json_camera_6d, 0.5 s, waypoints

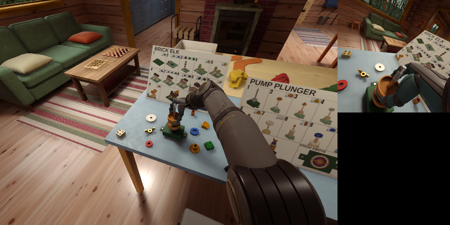R 27 14 632, -29 76 58, -34 -65 68, 49, tips 13 8 105, 20 71 106, 5 70 105. Base. Head 22 44. Camera 1342, 0 -72 -69
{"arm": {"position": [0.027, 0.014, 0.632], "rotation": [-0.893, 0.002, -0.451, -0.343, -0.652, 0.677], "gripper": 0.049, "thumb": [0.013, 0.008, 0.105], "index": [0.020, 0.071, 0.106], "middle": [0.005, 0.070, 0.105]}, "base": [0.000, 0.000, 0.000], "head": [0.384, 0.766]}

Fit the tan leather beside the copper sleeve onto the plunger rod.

{"arm": {"position": [0.027, 0.016, 0.634], "rotation": [-0.893, 0.002, -0.450, -0.343, -0.652, 0.677], "gripper": 0.058, "thumb": [0.012, 0.002, 0.105], "index": [0.020, 0.076, 0.106], "middle": [0.005, 0.076, 0.105]}, "base": [0.000, 0.000, 0.000], "head": [0.384, 0.768]}
